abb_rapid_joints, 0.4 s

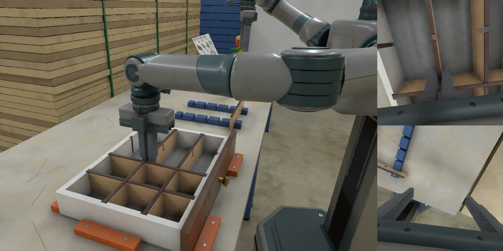R joints 132 63 -103 128 -60 98 -116, 411 -321 243, 0 0 -100, 0 -100 0, 128. L joints 95 45 -99 74 -85 86 -77, 710 393 33, 0 1 -100, -96 26 0, 8. Torso joints 660. Base. Camera 562 974 426, 7 -91 -42, -100 -9 1
T_ROB_R: MoveAbsJ [132.0,63.3,-102.8,127.7,-60.1,98.4,-115.5], vmax, fine, tool0;
T_ROB_R: g_MoveTo 128.0;
T_ROB_L: MoveAbsJ [94.9,45.1,-99.1,73.5,-85.4,85.6,-77.3], vmax, fine, tool0;
T_ROB_L: g_MoveTo 7.7;
Set_torso [660.0];
Set_base [0.0,0.0,0.0];

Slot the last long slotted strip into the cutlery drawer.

T_ROB_R: MoveAbsJ [132.0,63.3,-102.8,127.6,-60.1,98.4,-115.5], vmax, fine, tool0;
T_ROB_L: MoveAbsJ [94.7,45.1,-99.1,73.4,-85.5,85.4,-77.3], vmax, fine, tool0;
T_ROB_L: g_MoveTo 29.7;
Set_base [0.0,-0.1,0.0];
